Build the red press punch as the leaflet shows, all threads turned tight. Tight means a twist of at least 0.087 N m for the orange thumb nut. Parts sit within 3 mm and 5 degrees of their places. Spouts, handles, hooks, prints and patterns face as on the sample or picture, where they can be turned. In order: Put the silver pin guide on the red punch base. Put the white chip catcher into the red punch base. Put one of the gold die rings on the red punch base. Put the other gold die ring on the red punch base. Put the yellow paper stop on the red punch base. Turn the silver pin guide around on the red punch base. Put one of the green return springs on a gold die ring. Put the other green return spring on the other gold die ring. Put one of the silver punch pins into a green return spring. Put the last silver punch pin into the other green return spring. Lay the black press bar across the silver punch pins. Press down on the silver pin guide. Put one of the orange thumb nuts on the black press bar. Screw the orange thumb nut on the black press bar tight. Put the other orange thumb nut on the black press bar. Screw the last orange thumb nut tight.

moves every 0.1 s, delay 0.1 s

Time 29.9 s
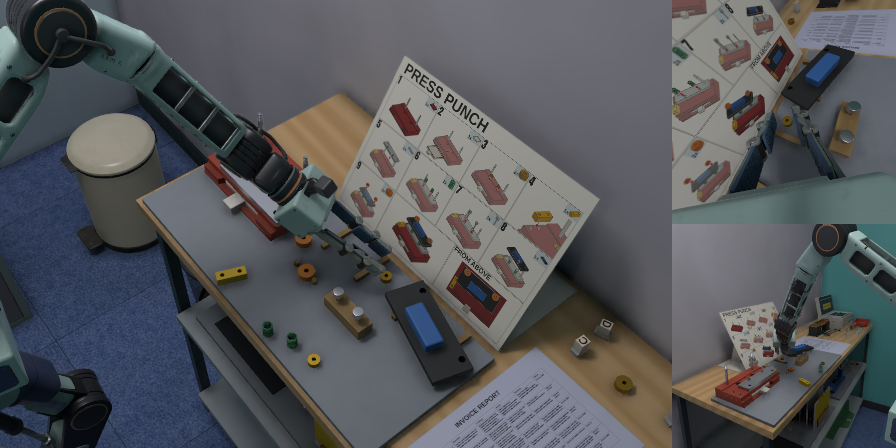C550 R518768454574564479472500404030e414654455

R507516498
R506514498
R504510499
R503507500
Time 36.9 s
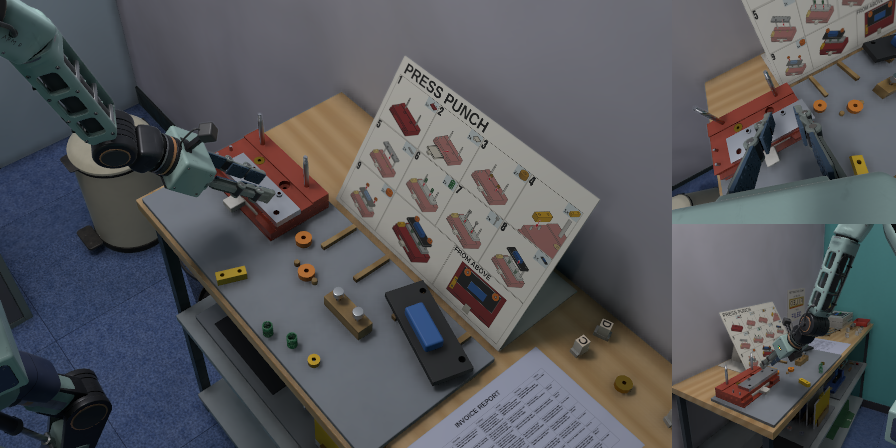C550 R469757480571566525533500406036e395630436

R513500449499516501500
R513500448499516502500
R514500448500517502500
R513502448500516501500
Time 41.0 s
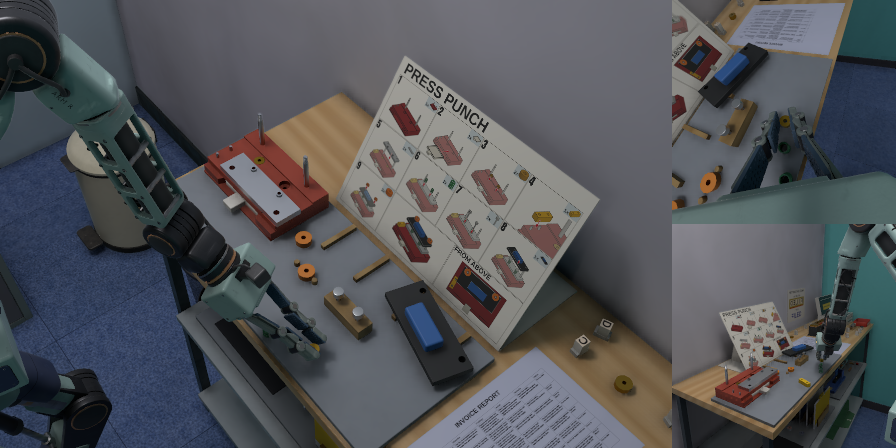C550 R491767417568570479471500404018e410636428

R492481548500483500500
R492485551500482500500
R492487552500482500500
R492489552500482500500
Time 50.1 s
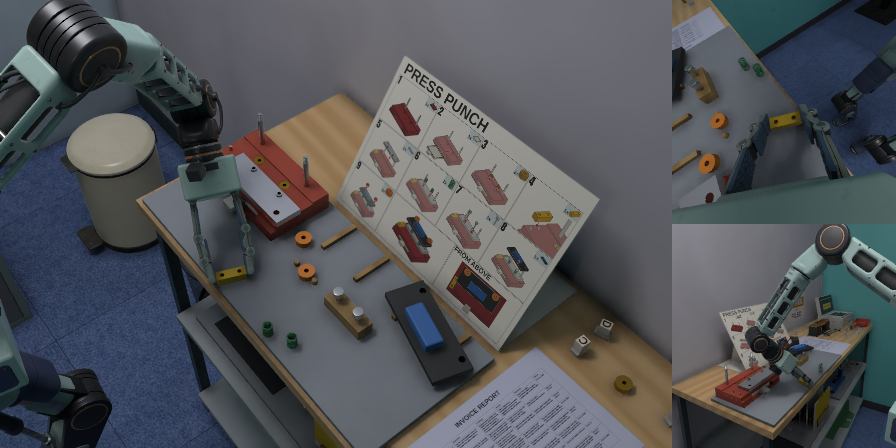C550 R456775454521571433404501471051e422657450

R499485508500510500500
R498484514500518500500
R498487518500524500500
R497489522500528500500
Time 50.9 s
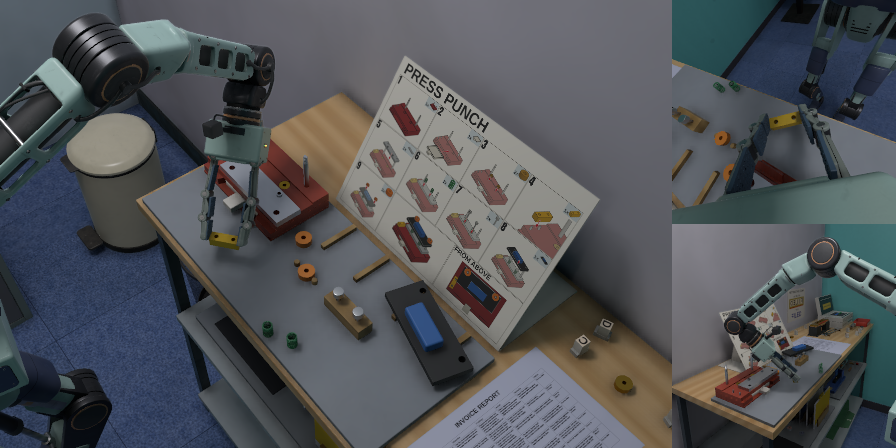C550 R454765468478571433406501533051e428670454

R497494522500528500500
R497496522500528500500
R497496522500528500500
R497496522500528501500
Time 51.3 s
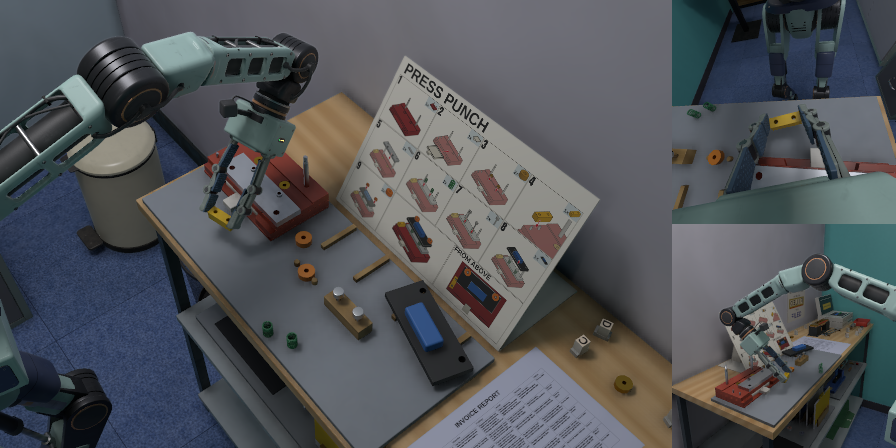C550 R453763478452571449428501569051e433679454

R498496522501528500500e512511490
R498496522501528500500e511505486
R497496522501528500500
R497497523500528500500
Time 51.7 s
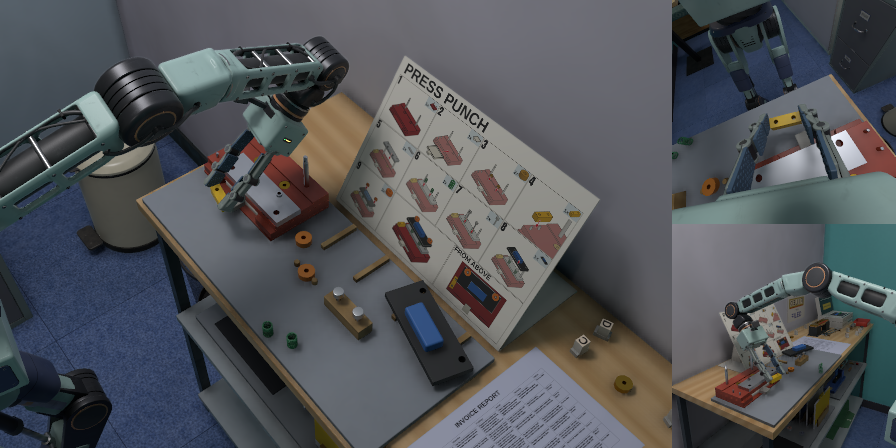C550 R452761488435571474463500593051e437682449

R498496523500528500500
R498497523501528500500
R498496523501528500500
R498497523500528500500
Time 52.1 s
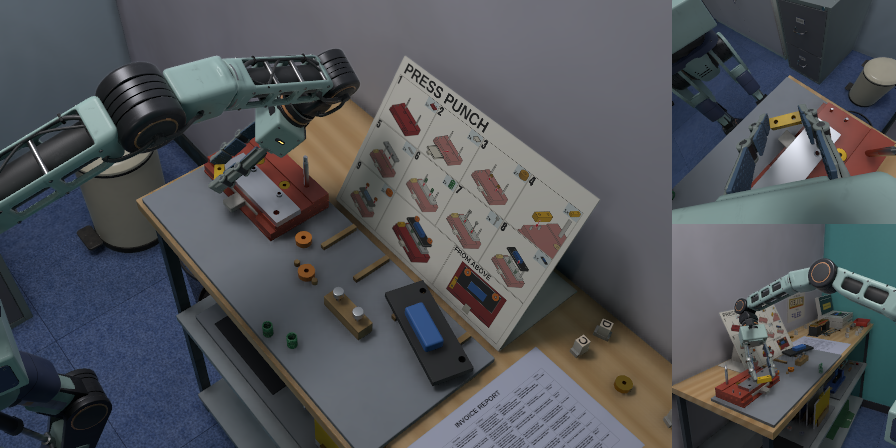C550 R451759498430571503505500600051e438676442

R499498522500528500500
R499498522500528500500
R499499522500528499500
R498500522500528499500
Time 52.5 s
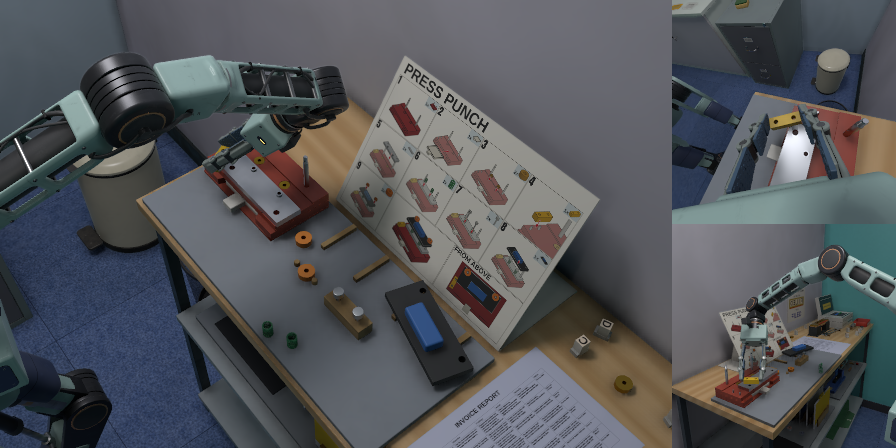C550 R450758508437571532546500589051e435665435

R499502521501527499500
R499505518501523499500
R500508513500517500500
R500508507500509500500
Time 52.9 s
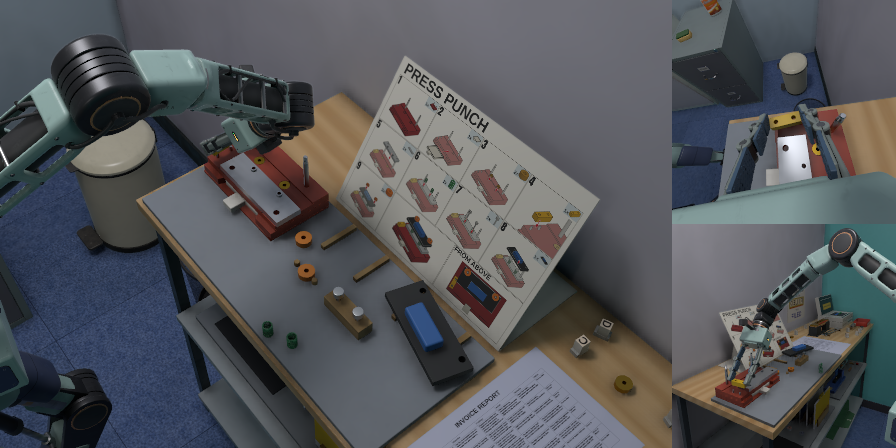C550 R449760517454571553575499566051e431657431

R500506503
R499503500500500500500
hold
hold
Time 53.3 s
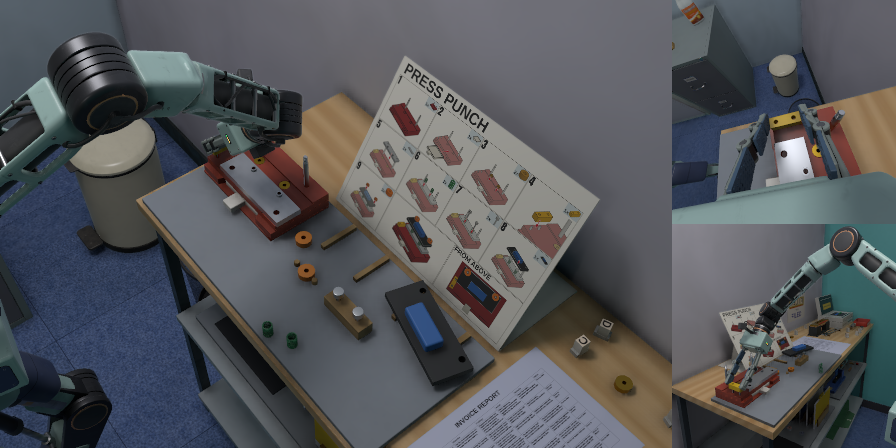C550 R449762518456571556578499562051e432657431

hold
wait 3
R500502500
R501504500499500499500
R501505501
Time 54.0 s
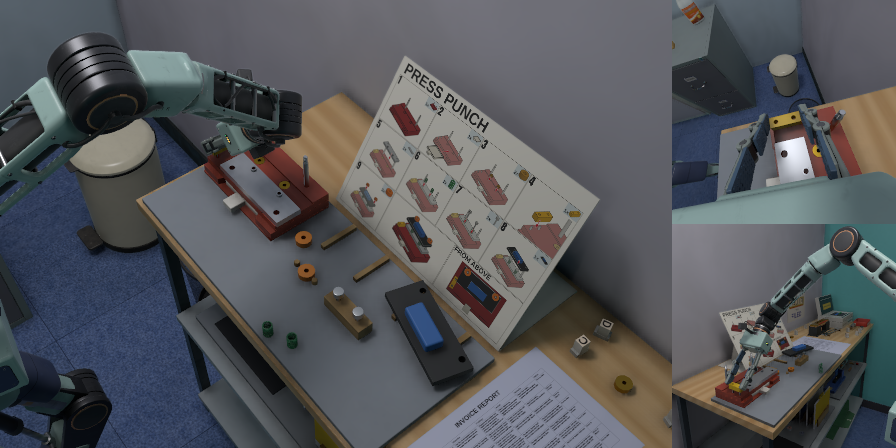C550 R449762518457571556578499562051e432658431

R500505501
hold
hold
R500500499
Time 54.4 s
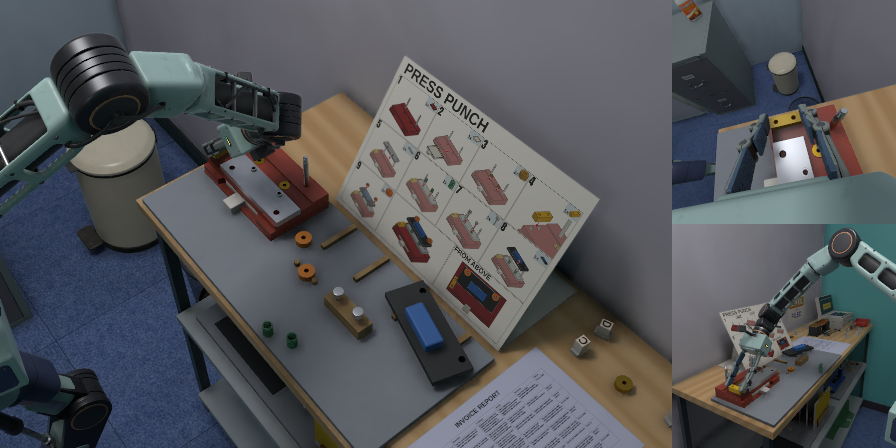C550 R450764518457572555578499562051e432658432

hold
hold
R500502500
R500504500
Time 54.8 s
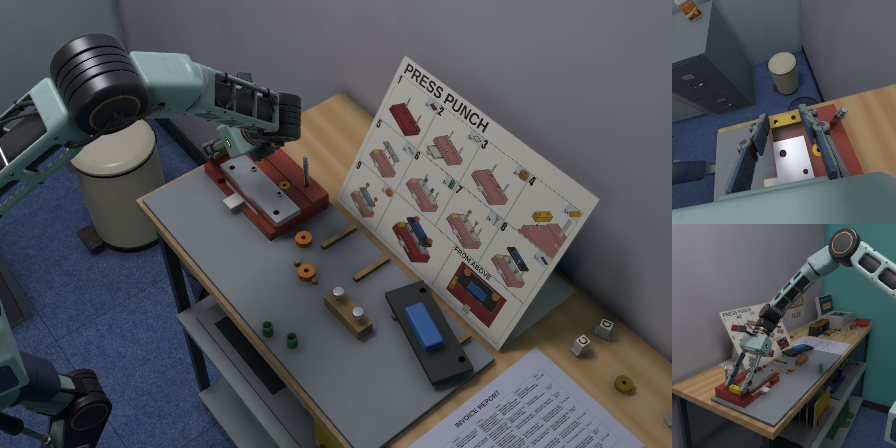C550 R450764518457572555578499562051e432658432

R500504500
R500504500500500500510
R500503500500500500509
hold
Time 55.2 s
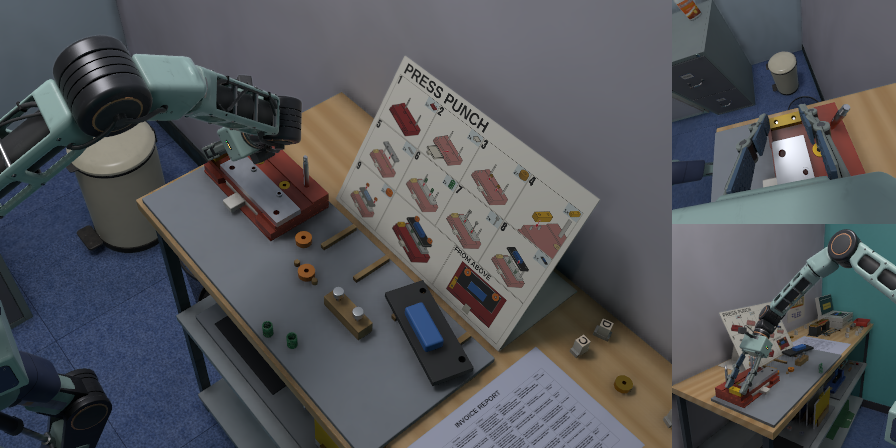C550 R450766518457572555578499562060e433659432

hold
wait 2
R502492498
R505484494500500500508
R512478485
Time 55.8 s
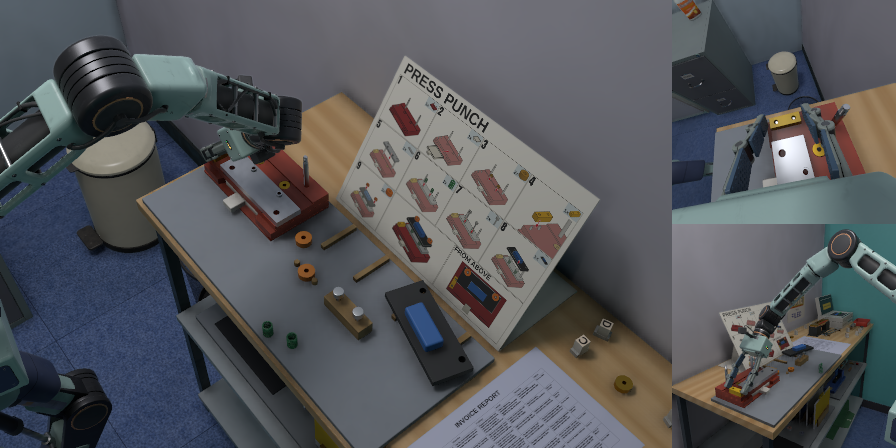C550 R450764518457572555578499562060e432657431

R519478476499500499500e497489485
R525484467498500498500e499492483
R528491463497500498500e501497485
R529497462497500498500
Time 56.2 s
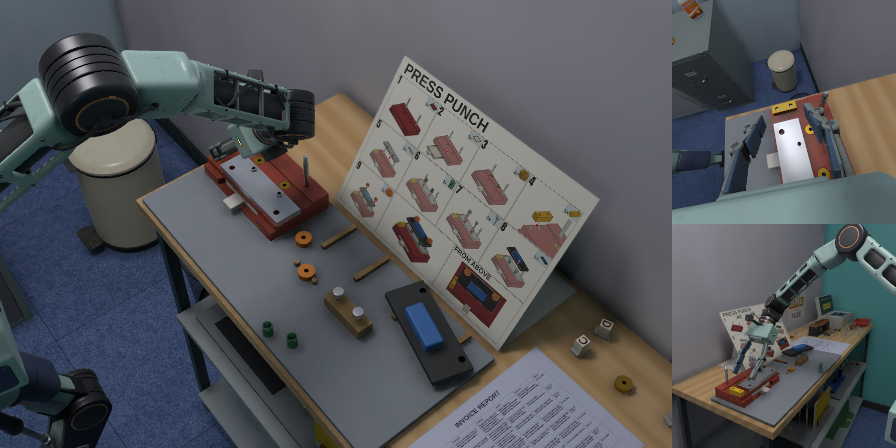C550 R459756506459574554578499562068e431654424

R525501467497499498500
R518505477
R511508486499500499500
R505507494
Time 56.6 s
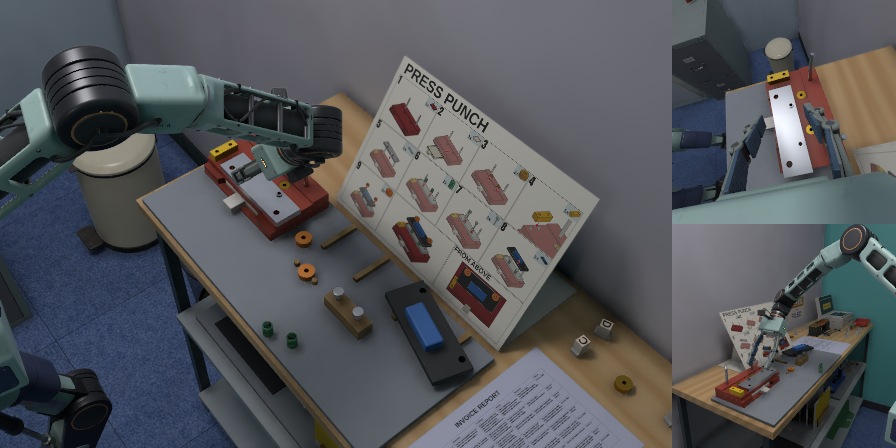C550 R469757493460576551578499562068e433656421

R500505499
R499503501499500500500
hold
hold
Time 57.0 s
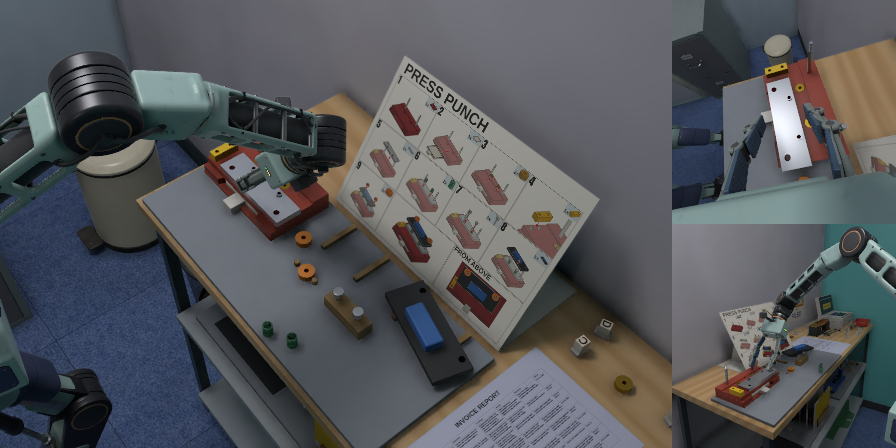C550 R469759492461577550578499562068e433656421

hold
hold
R499506502
R497513503
R497516504
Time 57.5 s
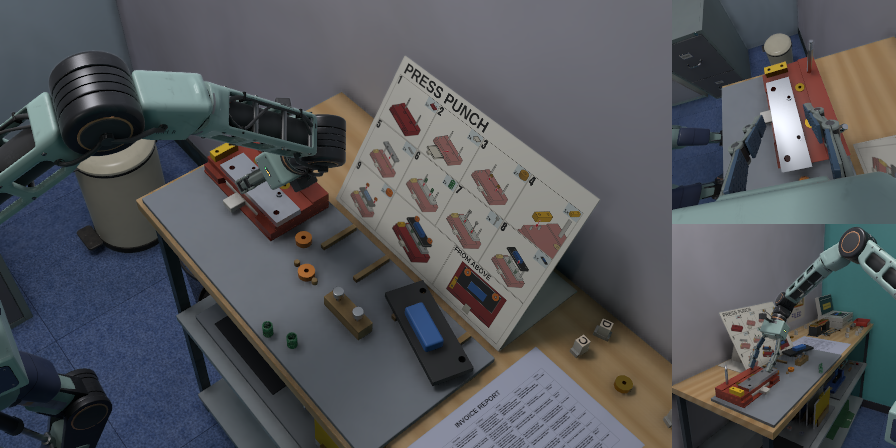C550 R469761493461577550578499562068e434657422

R497514504
R498510503
R499507502
hold
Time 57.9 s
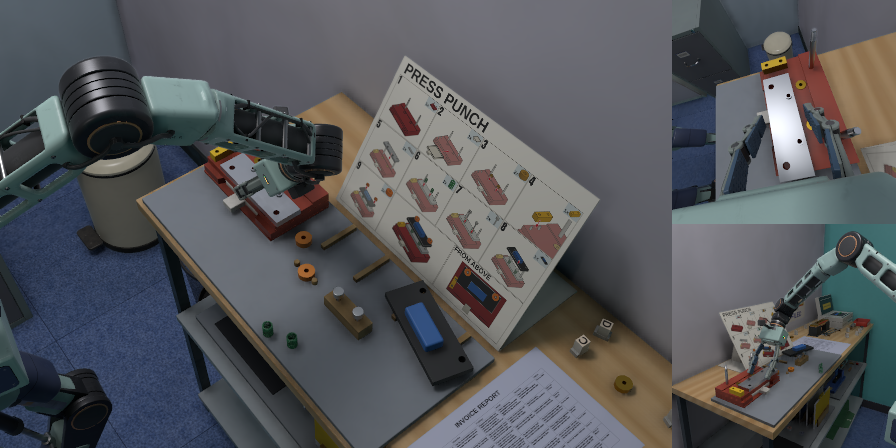C550 R468766494461577550578499562068e435660423

R500501500
R500500499500500500476
hold
R500500500
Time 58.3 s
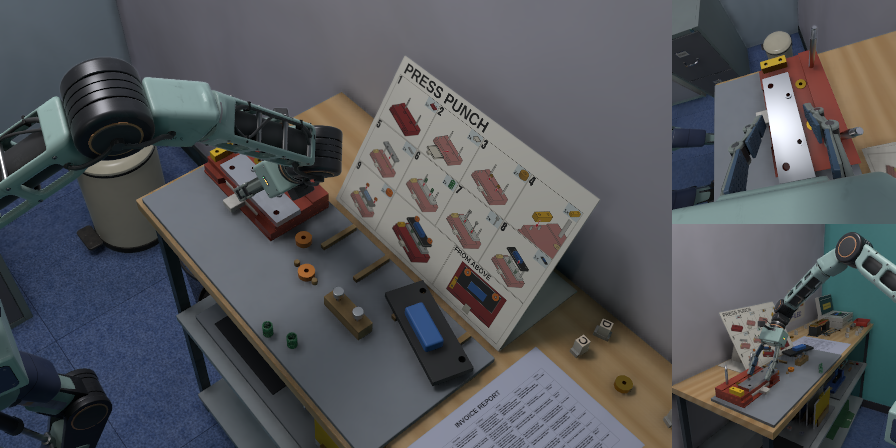C550 R468766494461577550578499562060e436660423

hold
hold
hold
hold
